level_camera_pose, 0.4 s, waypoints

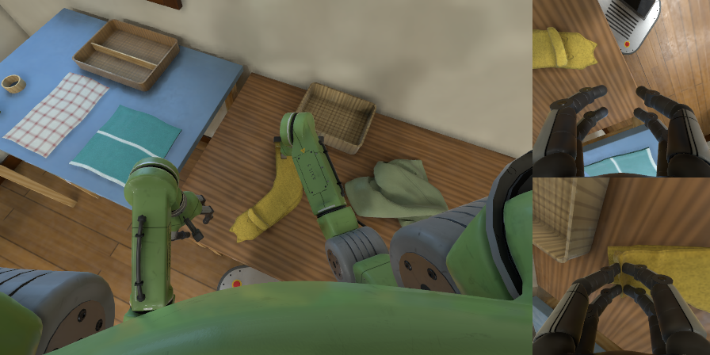R 73 749 448, -1 93 37, 2 37 -93, 0, tips 18 -6 148, 18 8 147, -18 9 148, -18 -6 148. L -192 660 167, 0 100 0, -78 0 -63, 40, tips 18 28 147, 18 -28 146, -18 -28 146, -18 27 147. Base. Head -8 66. Camera 800, 0 91 41, 100 0 0
R518687362499593537502537407000t500500500i500500500m500500500r500500500 L452665292500600500422500437040t500500500i500500500m500500500r500500500 B500500500 E500500

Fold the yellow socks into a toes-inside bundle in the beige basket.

R518688362499577564502564423000t500532479i500458471m500459471r500542467 Li500499500m500499500
